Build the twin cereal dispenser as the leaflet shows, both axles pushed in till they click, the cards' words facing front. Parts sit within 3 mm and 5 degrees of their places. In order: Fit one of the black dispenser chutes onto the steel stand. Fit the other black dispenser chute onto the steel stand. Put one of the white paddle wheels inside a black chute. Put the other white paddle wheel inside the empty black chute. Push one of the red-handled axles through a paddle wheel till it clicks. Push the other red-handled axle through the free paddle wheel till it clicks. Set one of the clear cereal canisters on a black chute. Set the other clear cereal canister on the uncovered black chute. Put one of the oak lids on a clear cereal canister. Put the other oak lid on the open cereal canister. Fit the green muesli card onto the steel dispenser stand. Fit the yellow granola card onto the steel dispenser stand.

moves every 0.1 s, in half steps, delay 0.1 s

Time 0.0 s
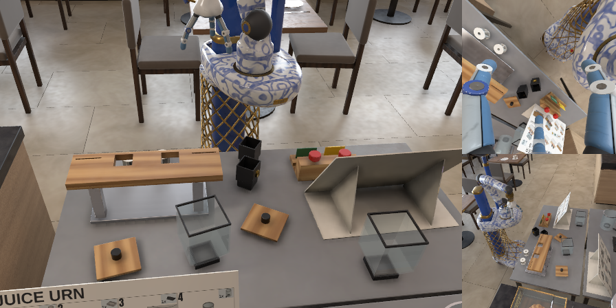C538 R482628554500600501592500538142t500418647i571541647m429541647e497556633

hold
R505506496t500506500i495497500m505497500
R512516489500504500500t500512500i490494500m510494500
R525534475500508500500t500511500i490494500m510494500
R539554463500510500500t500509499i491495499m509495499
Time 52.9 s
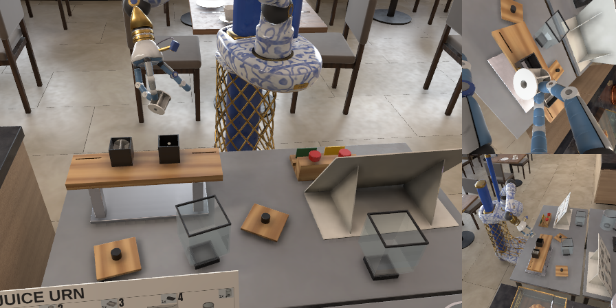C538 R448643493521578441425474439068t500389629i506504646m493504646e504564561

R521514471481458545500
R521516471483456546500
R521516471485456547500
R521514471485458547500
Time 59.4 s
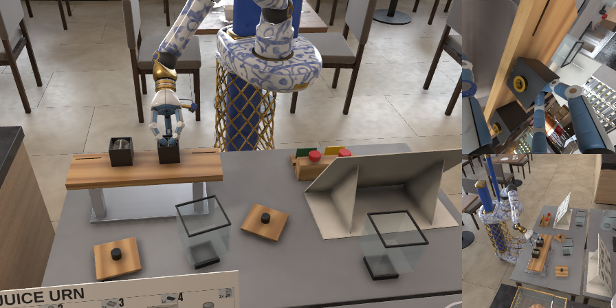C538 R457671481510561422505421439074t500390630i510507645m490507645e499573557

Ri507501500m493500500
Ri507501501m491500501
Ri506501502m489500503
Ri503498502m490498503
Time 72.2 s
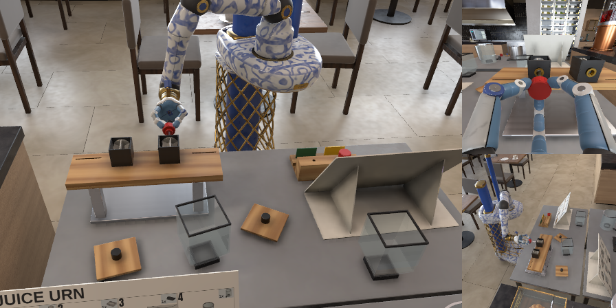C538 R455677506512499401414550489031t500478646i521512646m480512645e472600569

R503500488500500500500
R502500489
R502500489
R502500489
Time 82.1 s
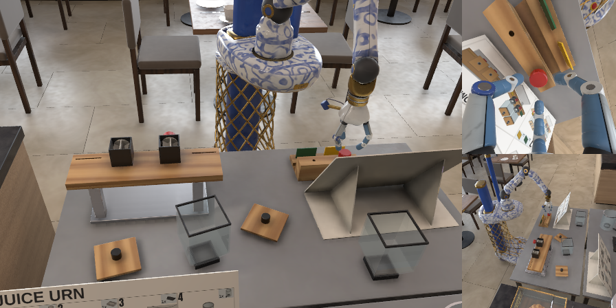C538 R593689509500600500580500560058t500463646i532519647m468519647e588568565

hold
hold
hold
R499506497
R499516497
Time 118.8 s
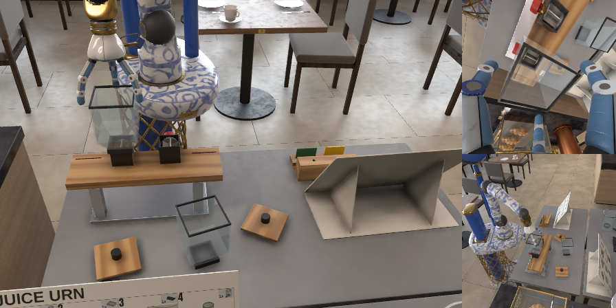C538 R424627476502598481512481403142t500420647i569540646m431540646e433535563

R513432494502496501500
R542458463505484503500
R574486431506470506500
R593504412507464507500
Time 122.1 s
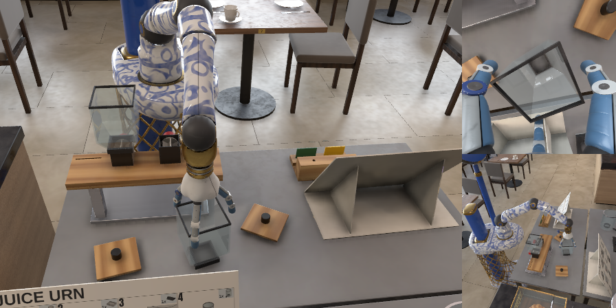C538 R482684421500600500580500440142t500420647i569540646m431540646e475583493

hold
R500500500502500501500
Rt500506500i495497500m506497500
Rt500511500i490494500m510494500
Rt500511500i490494500m511494500
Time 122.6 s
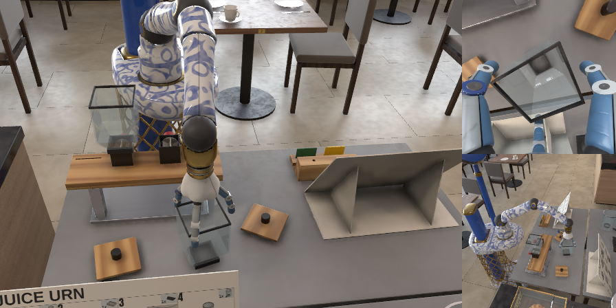C538 R482684421499600500580501440132t500426647i564537647m436536647e475584493

Rt500508500i490494500m510494500
Rt500506500i490494500m500501500
Rt500494500i494497500m501499500
Rt500503502i491495502m513491502
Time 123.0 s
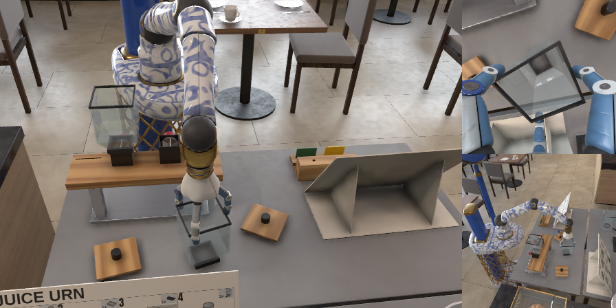C538 R482684421499600500580501440119t500431647i554532646m440535646e475584493

Rt500514503i480488501m526484501
Rt500524502i471483498m533481498
hold
Rm530481498
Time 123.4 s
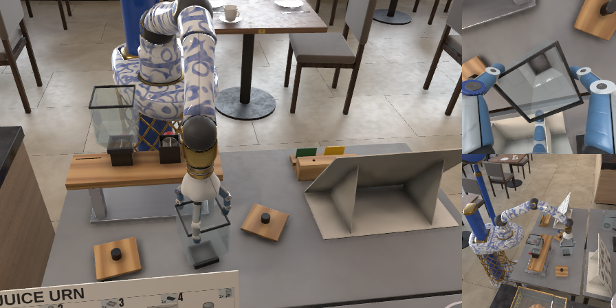C538 R482684421499600500580501440113t500431648i552530647m445534647e475583493

Rm530480498
Rm530479498
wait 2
R500486500
R499468502
R495442511
R489420526500502500500
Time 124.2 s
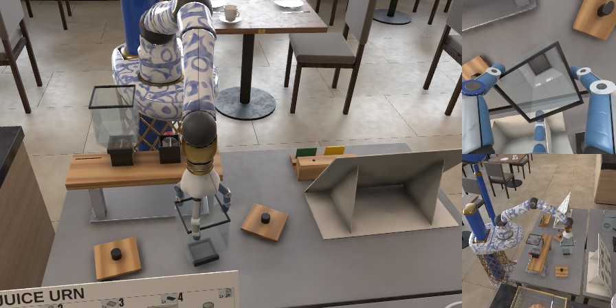C538 R482680421499600500580501440113t500431648i552530648m445534647e475582493

R477406547500506500500
R469400565500510500500m529478498e490408569
R464398576500510500500e486410579
R466396578502510501500
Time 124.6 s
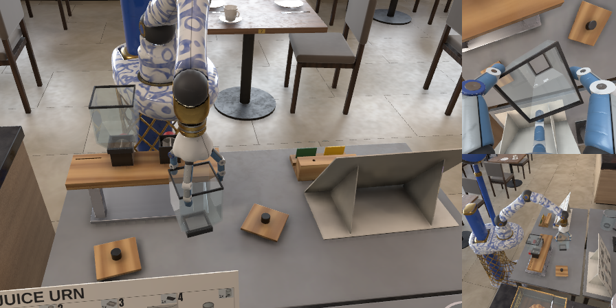C538 R477660432500600499577500436113t500431648i552530648m444533647e473566504

R463398578502512501500
R463400578503512499500
R462404583503510499500
R459410588503512502500
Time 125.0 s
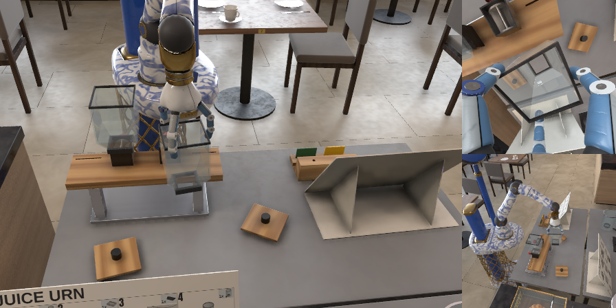C538 R469637451501600499571499429113t500431648i551530648m444533647e464545528

R456426597503514502500
R451446604504514500500
R452468600503514499500
R459488588502512501500
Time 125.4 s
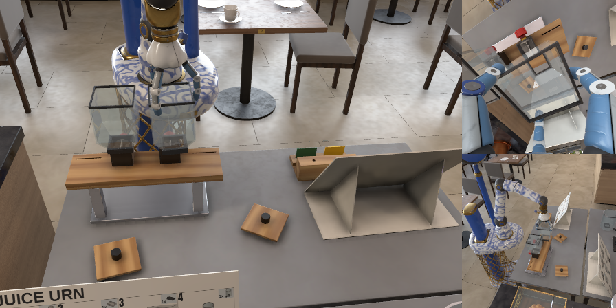C538 R460625469501600499564499423113t500431648i551530648m444533647e452537543

R475508555
R490520524503504502500
R498516503
hold
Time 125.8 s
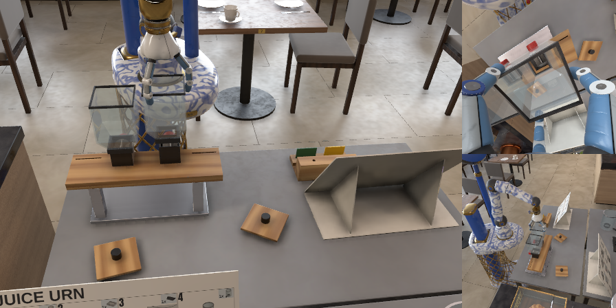C538 R456628479500600500561500420113t500431648i551530648m444533647e443535554

hold
hold
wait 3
R502500501
Ri473485497m529478498
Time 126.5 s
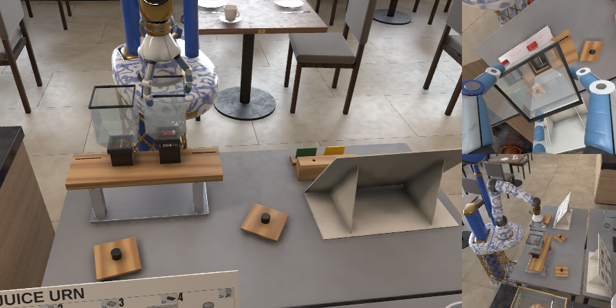C538 R456628479500600500560500420113t500431648i551530648m444533647e443535553

R503502502
R503506502
R502508501
R502508501
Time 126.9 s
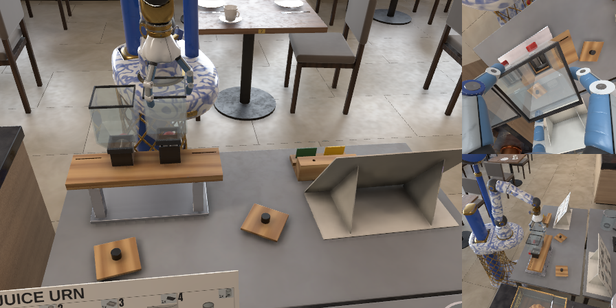C538 R457629479500600500560500420113t500431648i551530648m444533647e443535553

R500508500
R500510500
R500510500
R499510502
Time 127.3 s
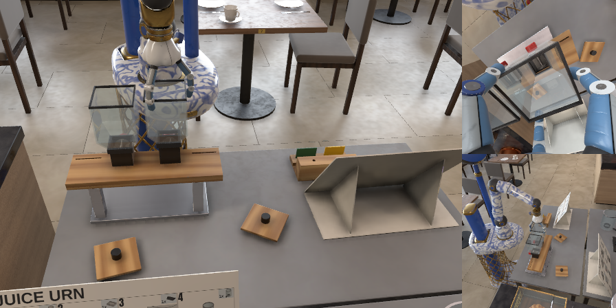C538 R457631479500600500560500420113t500431648i551530648m444533647e444535552

R499510502
R500510500
R500510500
R500508500
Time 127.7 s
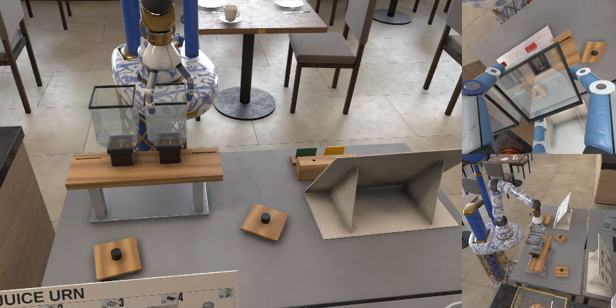C538 R457634479500600500560500420113t500431648i551530648m444533647e445535551

R500506500
R500498500
Ri474484497m530478498
hold
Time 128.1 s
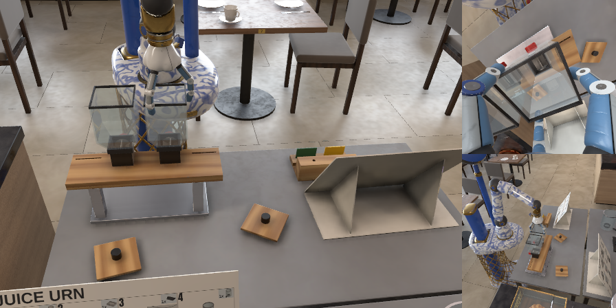C538 R457634479500600500560500420113t500431648i551530648m444532647e446535551

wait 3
R500500500t500513502i486491500m517487501
Rt500501500i499499500m502499500
Rt500499500i501500500m499500500
Rt500499500i501501500m499500500
Rt500498500i501501500m499500500
Rt500498500i502501500m498501500
Rt500494500i511506500m493504500
Rt500496500m492504500
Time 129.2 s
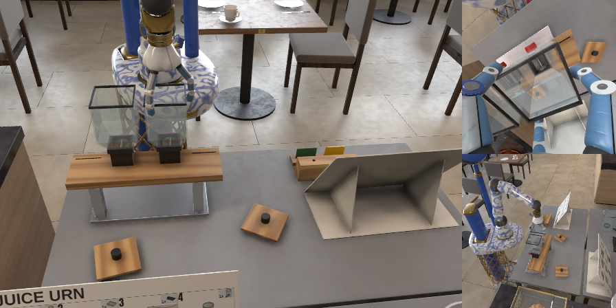C538 R457634479500600500560500420120t500427647i553532647m441534647e445535551

Rt500499500m496502500
Ri504501499
hold
Rt500501499i501500499
hold
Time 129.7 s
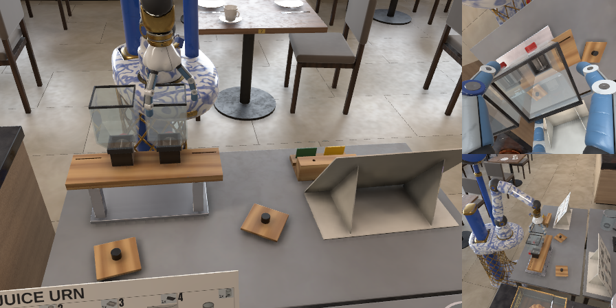C538 R457634479500600500560500420134t500425647i564537647m435538647e445535551

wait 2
R500492500
R500484500
R500472500
R500466500
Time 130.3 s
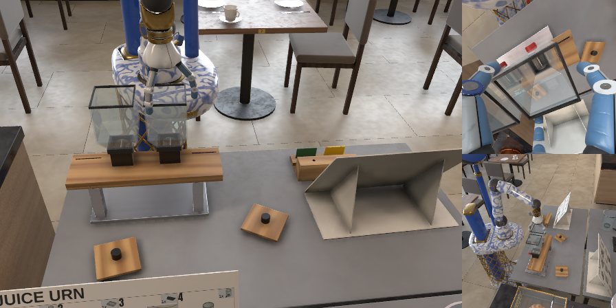C538 R457631479500600500560500420134t500425646i565537647m435538647e444535552

R500470500
R500478500
hold
hold
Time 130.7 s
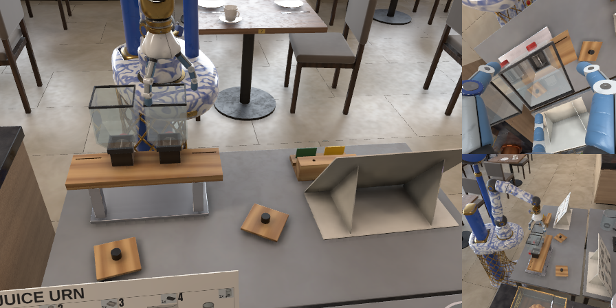C538 R457626479500600500560500420134t500425646i565537647m435538647e443535554

hold
R512496496t500506500i495497500m504497500
R528492489t500512500i490495500m509495500
R554486477t500511500i490494500m510494500
